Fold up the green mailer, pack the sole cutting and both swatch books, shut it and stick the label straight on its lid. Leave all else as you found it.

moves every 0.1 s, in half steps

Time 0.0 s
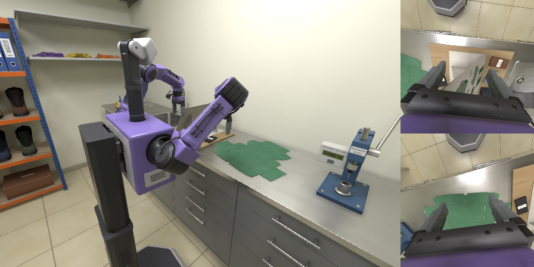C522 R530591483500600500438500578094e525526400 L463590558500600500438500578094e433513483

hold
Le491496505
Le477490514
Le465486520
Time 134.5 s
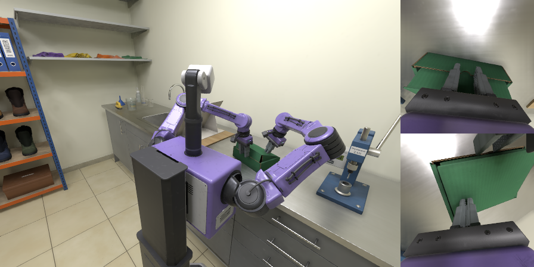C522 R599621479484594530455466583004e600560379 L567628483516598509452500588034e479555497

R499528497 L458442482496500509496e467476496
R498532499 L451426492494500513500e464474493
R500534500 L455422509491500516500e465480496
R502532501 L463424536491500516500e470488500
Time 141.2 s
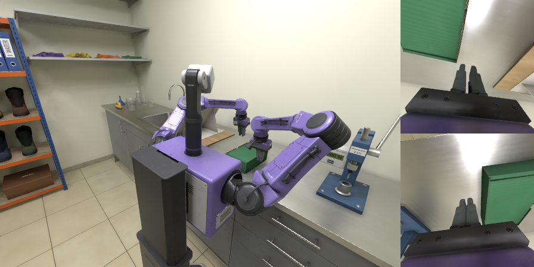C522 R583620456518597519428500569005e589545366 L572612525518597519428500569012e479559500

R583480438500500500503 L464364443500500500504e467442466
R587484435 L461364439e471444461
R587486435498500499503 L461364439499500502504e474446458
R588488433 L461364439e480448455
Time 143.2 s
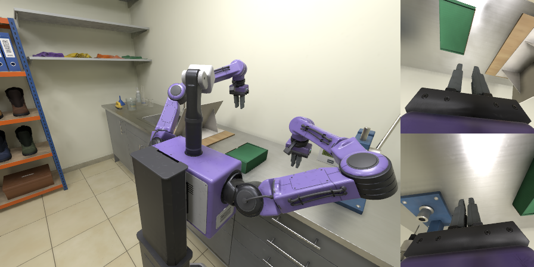C522 R615614433518597518428500569009e600562339 L558562504518597519428500569024e471541484

L500500500
R500500500
hold
B500500499
B500500494
B501500486
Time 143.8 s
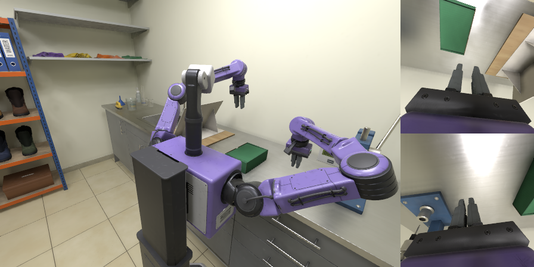C522 R615614432518597518428500569009e599562338 L559562503518597518428500569024e472541484

B501500478
R501500498 L503500499 B502500471
B502500464
R499500497 L501500498 B502500458
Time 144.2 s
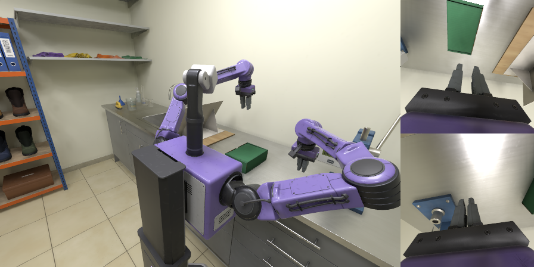C522 R619614422519597517434500575009e595562330 L568562498519597517434500575024e480541485

L501500498 B502500452
R499500497 B503500446
R501500498 B503500440
L503500499 B503500434
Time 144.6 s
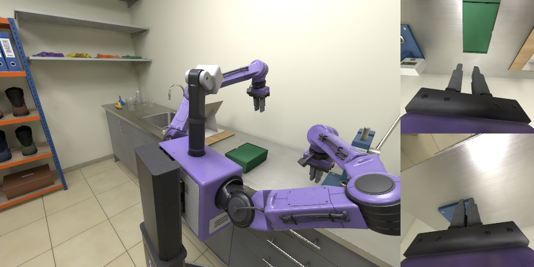C522 R622614402522597514446500584009e585562314 L584562484522597514446500584024e495541486

R501500498 B504500430
B504500426
L501500498 B504500422
B504500419
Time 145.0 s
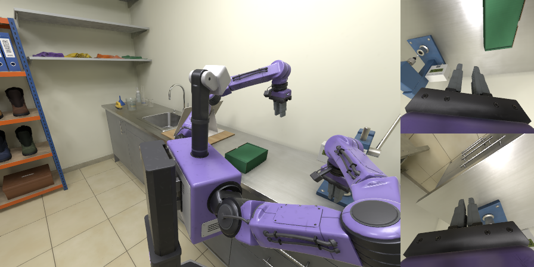C522 R623614373524597509465500594009e568562296 L603562462524597509465500594024e516541482

R499500497 B505500416
B505500414
B504500412
B504500412
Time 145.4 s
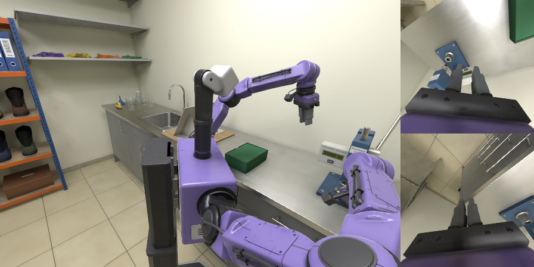C522 R616615341525597503489500599009e543562279 L619562432525597503489500599024e539541473

L496498498 B505500412
B505500412
B505500413
B504500415
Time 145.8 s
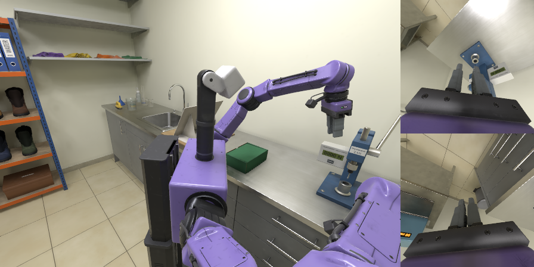C522 R600615311525597496515500599009e515562269 L626562398525597496515500599024e560541458

B504500418
B504500421
R499498502 B505500424
L501500503 B504500428
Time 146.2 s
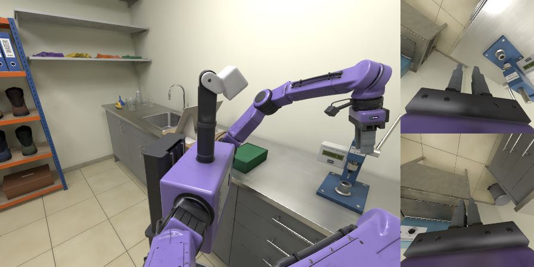C522 R580614288524597490537500593009e487562267 L625562367524597491537500593024e574541440

B504500433
B503500438
B503500444
B503500450
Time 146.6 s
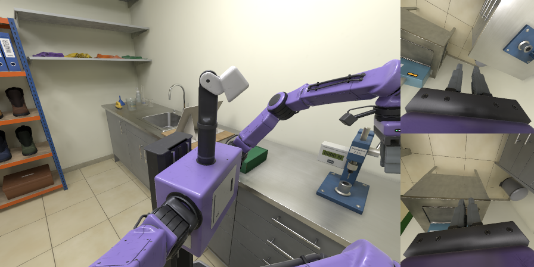C522 R560614273521597486554500584009e465562270 L619562342522597486554500584024e583541424

B503500457
B502500463
R502500501 L501500503 B502500470
R501498503 B501500477
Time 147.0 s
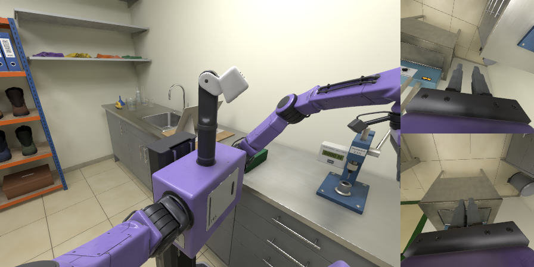C522 R547615266520597484563500578009e452562274 L614562328520597484563500578024e587541413

B501500484
R503500503 L503500503 B500500491
R504500502 B499500497
B495500500
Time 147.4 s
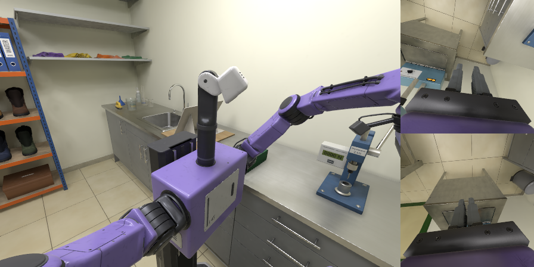C522 R543615264519597483565500576009e449562275 L612562325519597483565500576024e587541410

B489500500
B481500499
B474500498
B469500498
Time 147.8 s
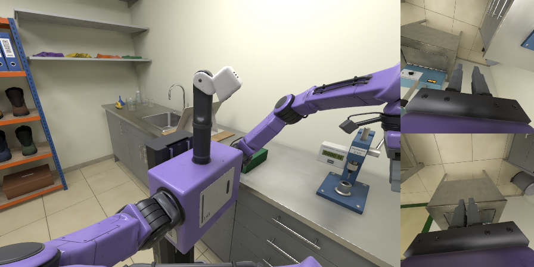C522 R539615267519597483566500575009e443562280 L608562327519597483566500575024e582541415

B463500498
B457500497
B452500495
B448500494
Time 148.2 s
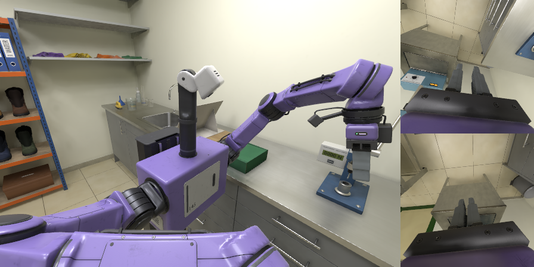C522 R524615279519597483566500575009e429562292 L593562339519597483566500575024e569541425

B443500493
B438500493
B435500492
B432500492
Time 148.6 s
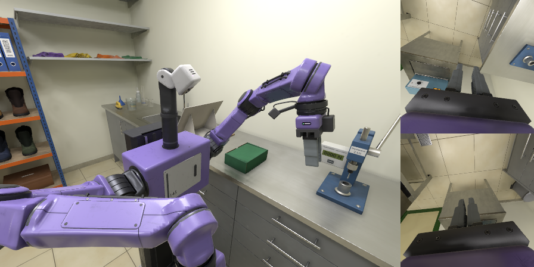C522 R502615296519597483568500573009e408562310 L572562354519597483568500573024e551541440

B429501491
B427501491
B425501492
B424500493
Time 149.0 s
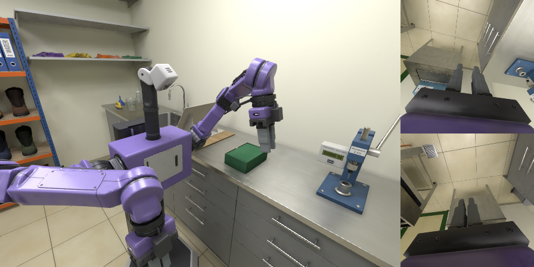C522 R476615316518597482570500572009e383562332 L548562372518597482570500572024e529541459

B424501492
B424501491
B425501491
B426500493
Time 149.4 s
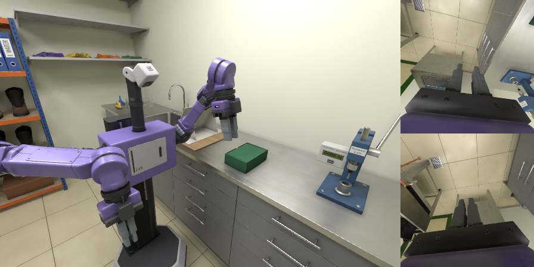C522 R450614337518597482572500570009e357562356 L523562391518597482572500570024e507541479

B428501492
B429501492
B432501492
B436500494
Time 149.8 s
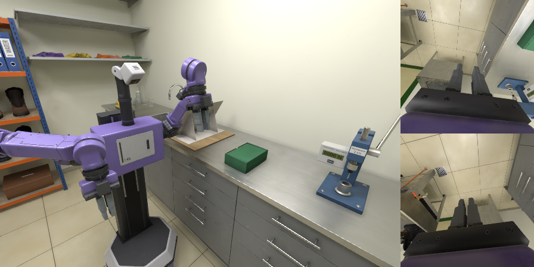C522 R427614358517597481573500568009e334562379 L501562411518597481573500568024e486541498

B440500494
B444500494
B449500493
B454500494
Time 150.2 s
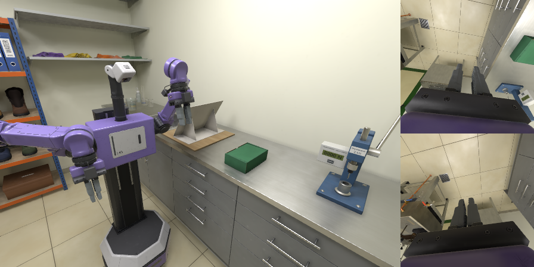C522 R408614375517597481574500567009e316562398 L483562426517597481574500567024e470541514

B459500495
B465500496
B471500496
B477500497
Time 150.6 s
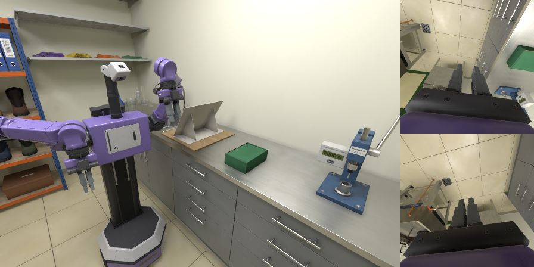C522 R396614386517597480575500566009e304562410 L472562437517597480575500566024e460541525

B484500498
B490500499
hold
B500500505
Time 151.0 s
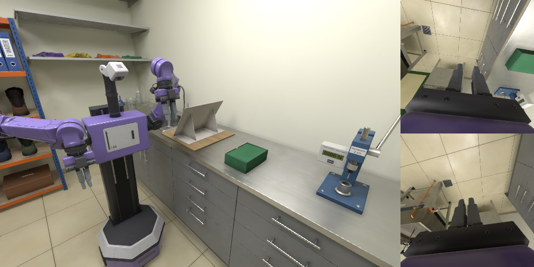C522 R393614390517597480575500566009e301562414 L469562440517597480575500566024e457541528

B502500514
B503500526
L503500503 B503500536
R503498503 B504500545
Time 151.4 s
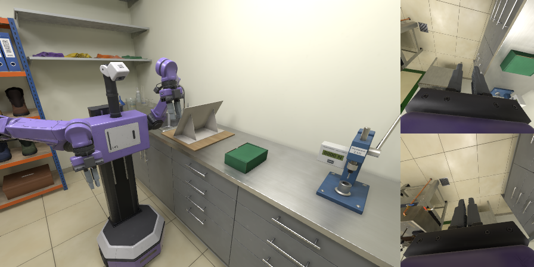C522 R402614391518597482571500570009e309562409 L475562446518597482571500570024e457541533

B505500553
B506501561
L502500501 B506501568
R504500502 L503500503 B506501573
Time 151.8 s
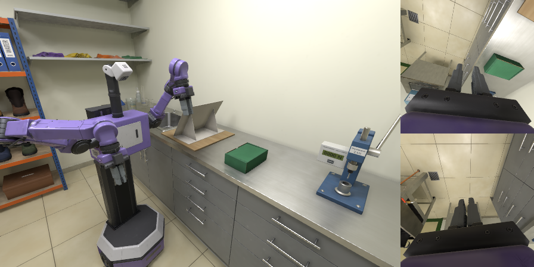C522 R426614398521597485558500582009e331562400 L488562465521597485558500582024e456541548

R503500503500498500500 B507501577
B507501581
L501500503500498500500 B507501583
B507501583
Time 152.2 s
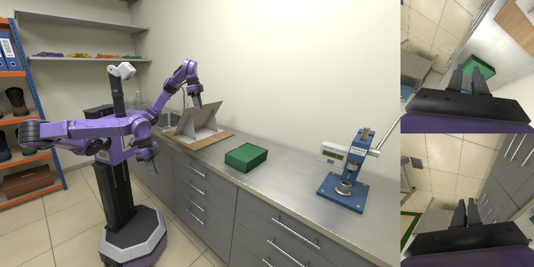C522 R456615414524597491536500593009e363562394 L500562494524597490537500593024e449541567

B508501582
B508501581
B507501578
B506501573
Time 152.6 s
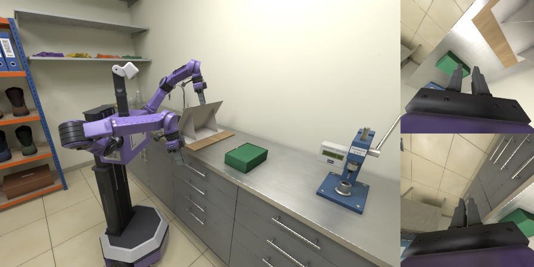C522 R479615434525597496516500599009e396562395 L506562521525597496516500599024e439541584

R498498499 B506501567
L496498498 B505501560
B504501553
L500500496 B504501544
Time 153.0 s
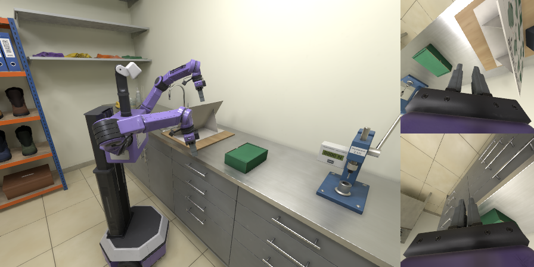C522 R496614458525597501495500600009e420562401 L505562549526597501495500600024e428541594

B503501535
R499500497 B502501525
R497500497 L499500497500502500500 B501501516
R495500496500502500500 L500498496
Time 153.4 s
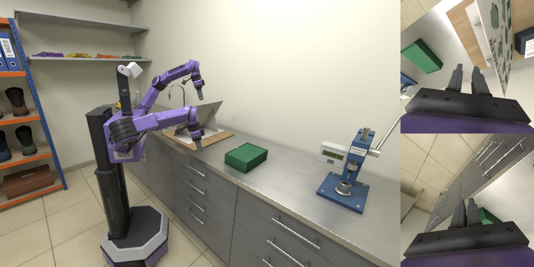C522 R502614468525597503487500599009e430562405 L503562559525597503487500599024e423541598

R497500497
hold
hold
hold
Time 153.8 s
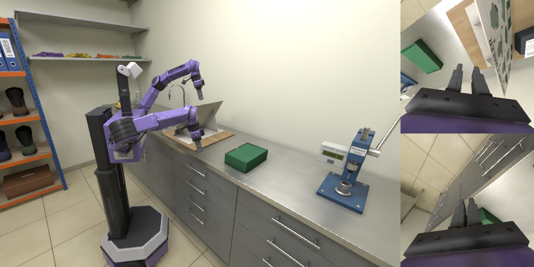C522 R501614468525597503488500599009e430562405 L503562558526597503488500599024e423541598

L492508549481492498500 B500500500
L482518597463486495500
L476526640450480494500e439546666
L474536656448482495500e434566668
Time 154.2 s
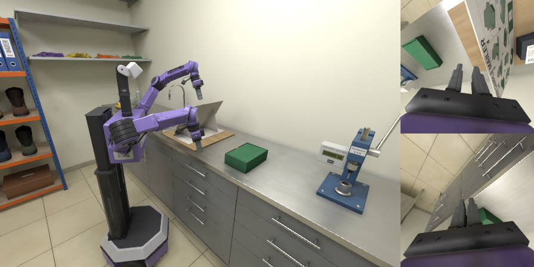C522 R502615467525597503488500599009e430562405 L501564569528596491482514597024e418543612

L477544658454484495500e438580649
L482552653460486496500e439588631
L486562649467486496500e443594612
L489570648468488497500
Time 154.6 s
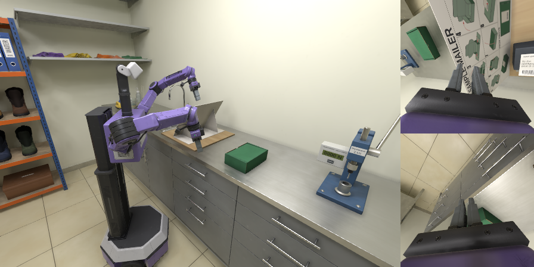C522 R502614468525597503488500599009e430562405 L498571594532590471475538589024e407556635

L491574651471488496500
L491576651471490496500
L491576651470488494500
L490574648468486493500
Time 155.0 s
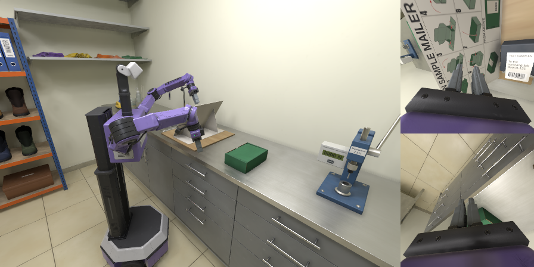C522 R501614468525597503488500599009e430562405 L496583618537583459471552580024e399571646

L490572650466484494500
L489568652464484493500
L486568653459482493500
L488566649456480492500
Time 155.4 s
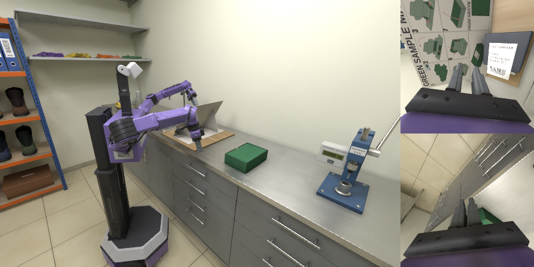C522 R501614468525597503488500599009e430562405 L494594641544572447468568565024e393583651

L488566643454478491500
L492562629456478492500
L495546592468484493500
L497526551
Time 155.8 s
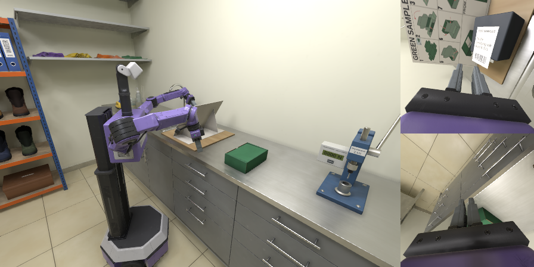C522 R501614468525597503488500599009e430562405 L492604662554555436465583543024e393589653

hold
hold
hold
hold
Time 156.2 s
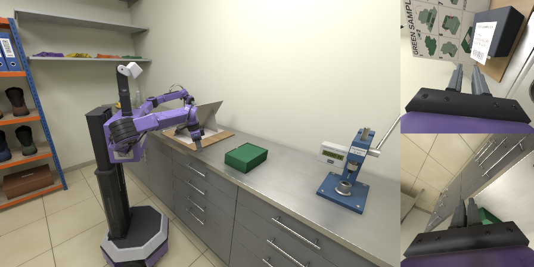C522 R501614468525597503488500599009e430562405 L492605665555553436466585540024e393589653

hold
hold
L499536497476500481500
L500570496451500462500
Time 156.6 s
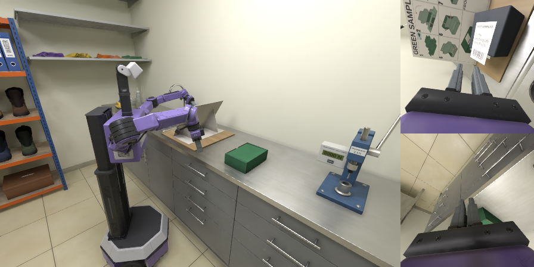C522 R501614468525597503488500599009e430562405 L492605664556551435467586539024e393590653

L502600496433498447500
L506604496429496443500
L513582490444494454500
L523552477467494470500
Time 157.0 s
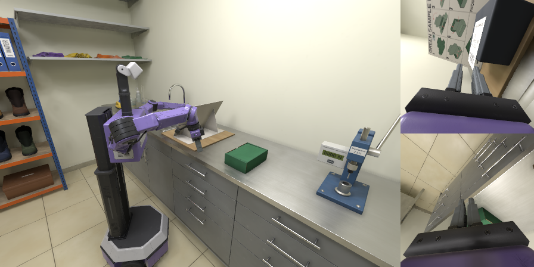C522 R501614468525597503488500599009e430562405 L493621663565509424494600506024e393598653

L532522466
L535506459
L528502466
L518500479500500500476
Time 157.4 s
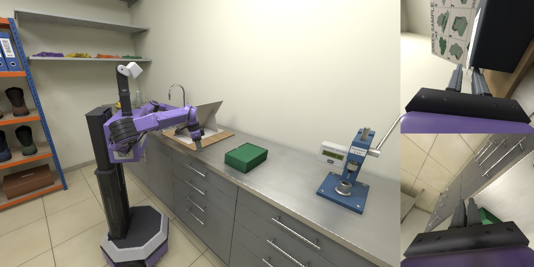C522 R501614468525597503488500599009e430562405 L498624658566500425500600500024e396598653

hold
hold
hold
hold
hold
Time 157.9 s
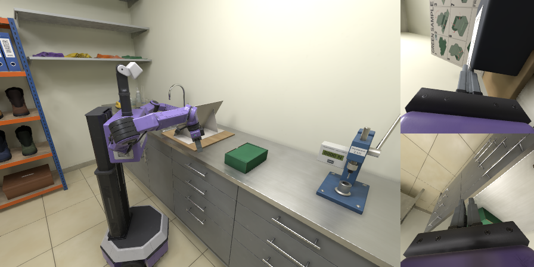C522 R501614468525597503488500599009e430562405 L499623657566500425500600500000e396598653

L507480505
L511456509
L513426510
L508412506
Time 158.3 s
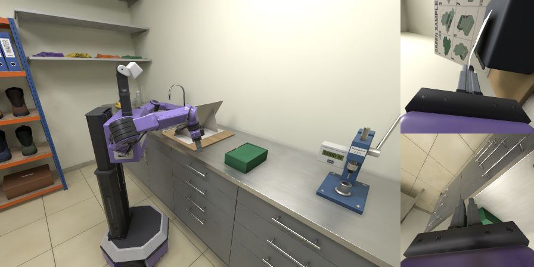C522 R502614468525597503488500599009e430562405 L500617658566500425500600500000e397597653

L500392500
L491376492
L485360485
L482354481
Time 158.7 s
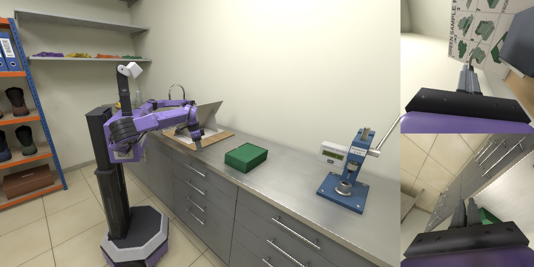C522 R501614468525597503488500599009e430562405 L499597657566500425500600500000e392595653

L484350478
L487352475500498500500
L496358463500496500500
L508366451498492499500
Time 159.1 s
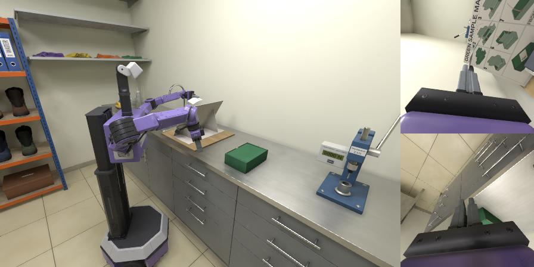C522 R501614468525597503488500599009e430562405 L498574652567500426499600500000e389593653

L526376435498488499500
L541386420498484499500e512474497
L552396409501482498500e516470494
L559400404501480498500e519464491
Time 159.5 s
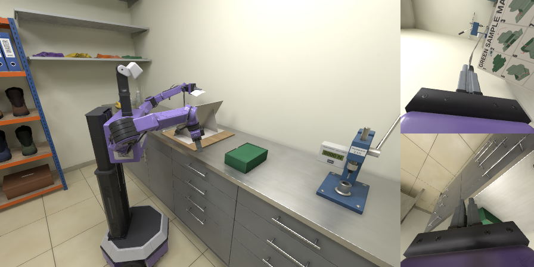C522 R501614468525597503488500599009e430562405 L504557640573500431499600500000e390588653

L561402400501478498500e527452488
L559408404500480500500
L542432429498484499500
hold
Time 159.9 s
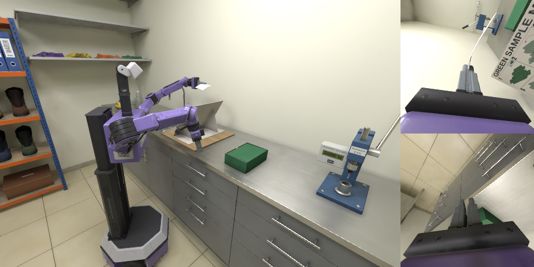C522 R501615468525597503488500599009e430562405 L512544627579500438499600500000e394581651

L511486485
hold
hold
hold
